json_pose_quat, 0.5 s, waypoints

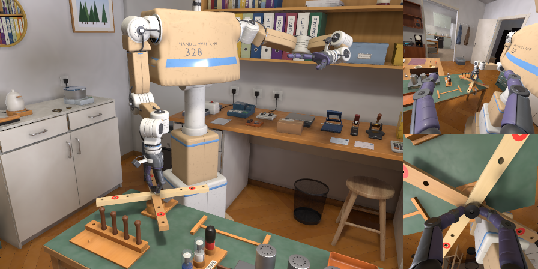R 271 -330 109, 0 1 -100, -98 -20 0, 23, tips 0 -18 145, 0 21 147. L 374 294 556, 2 -100 -7, -97 -3 22, 126, tips 0 75 146, 0 -74 147. Base. Camera 1204 -711 666, -80 50 -33, 53 85 1
{"right": {"position": [0.271, -0.330, 0.109], "rotation": [0.003, -0.774, 0.633, 0.002], "gripper": 0.023, "thumb": [0.000, -0.018, 0.145], "index": [0.000, 0.021, 0.147]}, "left": {"position": [0.374, 0.294, 0.556], "rotation": [0.530, 0.576, -0.450, 0.431], "gripper": 0.126, "thumb": [0.000, 0.075, 0.146], "index": [0.000, -0.074, 0.147]}, "base": [0.000, 0.000, 0.000]}

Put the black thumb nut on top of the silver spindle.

{"right": {"position": [0.272, -0.331, 0.108], "rotation": [0.000, -0.342, 0.940, -0.002], "gripper": 0.008, "thumb": [0.000, -0.004, 0.140], "index": [0.000, -0.002, 0.138]}, "left": {"rotation": [0.530, 0.576, -0.449, 0.430]}}
